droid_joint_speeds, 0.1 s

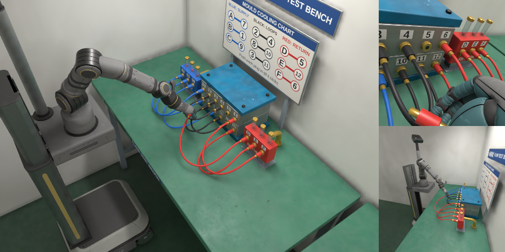R joints 71 29 45 116 103 -17 -79, 488 -218 138, 26 27 -93, 52 -85 -10, 11, tips 14 29 104, 20 54 105, 5 52 104. Torso joints 593. Base. Camera -103 -1126 1190, 38 58 -72, 83 -55 0

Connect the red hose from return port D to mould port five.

[-0.35, 0.29, -0.06, -0.64, 0.30, -0.73, 0.25, 1.00, 0.000, 0.000, 0.000, 0.000, 0.000, 0.000, 0.000, 0.000, 0.000, 0.000, 0.000, 0.000, 0.00]
